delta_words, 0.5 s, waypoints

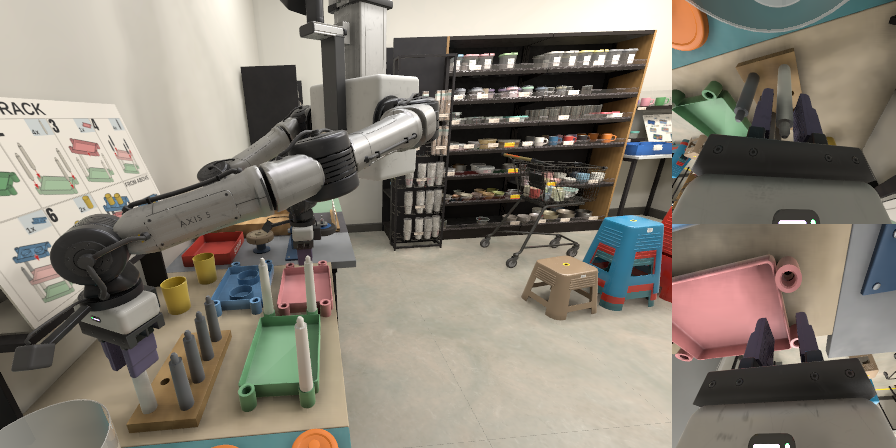R -101 373 781, 0 100 0, -7 0 100, 30. L -303 315 349, 0 100 0, -93 0 37, 27. Base. Camera 1280, -1 33 94, 100 4 0

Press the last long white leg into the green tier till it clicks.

R right 0 L up 5 tipaway 0 close 19 B500500500
